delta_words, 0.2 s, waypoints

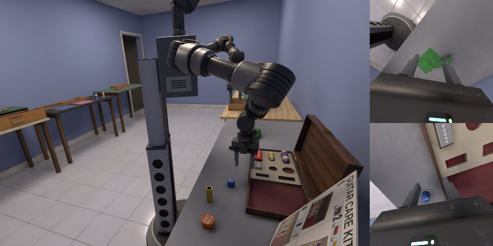R 242 471 758, 0 100 0, 89 0 -46, 57. L 342 294 1332, 0 100 0, 98 0 21, 59. Base. Camera 546, -2 32 95, 100 6 0

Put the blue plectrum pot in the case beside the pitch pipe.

R left 52 down 7 near 35 cw 4 open 4 L right 0 B500500500
